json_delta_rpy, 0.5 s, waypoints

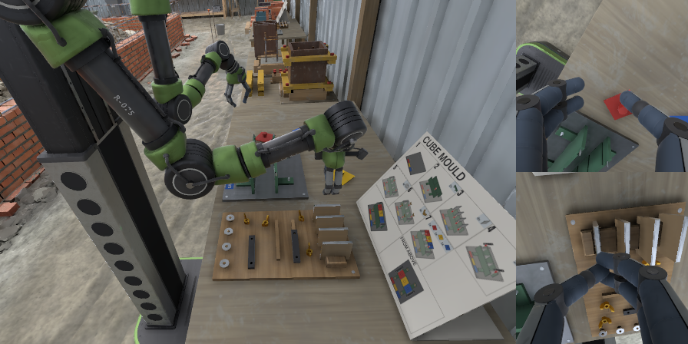R 553 -77 991, 1 -10 -99, 0 -99 10, 0, tips 0 -1 142, 12 2 145, -12 2 145. L 254 528 1013, 0 0 -100, 87 50 0, 39, tips 0 29 145, 12 -27 147, -12 -28 147. Base. Camera 390 -656 1500, -5 80 -60, 100 2 -6

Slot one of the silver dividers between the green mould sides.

{"right": {"position": {"x": -0.5, "y": -1.7, "z": -25.2}, "grip": 0.19, "thumb": {"thumb_x": 0.0, "thumb_y": -23.7, "thumb_z": 3.3}, "index": {"index_x": 0.0, "index_y": 20.2, "index_z": 1.7}, "middle": {"middle_x": 0.0, "middle_y": 20.2, "middle_z": 1.7}}, "left": {"position": {"x": -0.1, "y": 0.2, "z": -0.1}, "thumb": {"thumb_x": 0.0, "thumb_y": 0.6, "thumb_z": -0.1}, "index": {"index_x": 0.0, "index_y": 0.1, "index_z": 0.0}, "middle": {"middle_x": 0.0, "middle_y": 0.1, "middle_z": 0.2}}, "base": {"forward": 0.0, "left": -0.1, "turn_left": 0.0}}
